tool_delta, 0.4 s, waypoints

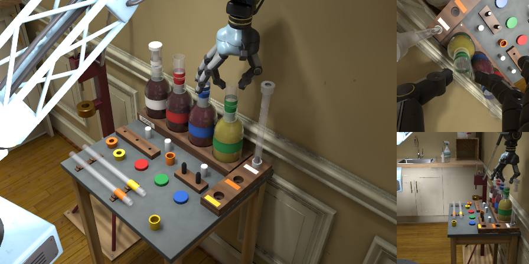R 106 631 994, -3 100 1, -100 -3 -2, 30, tips 0 -27 174, 30 96 176, 0 27 176, -30 95 176. Camera 935, 1 63 77, 100 -1 0

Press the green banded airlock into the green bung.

R499499502500500500485t500531486i500500500m500452475r500500500
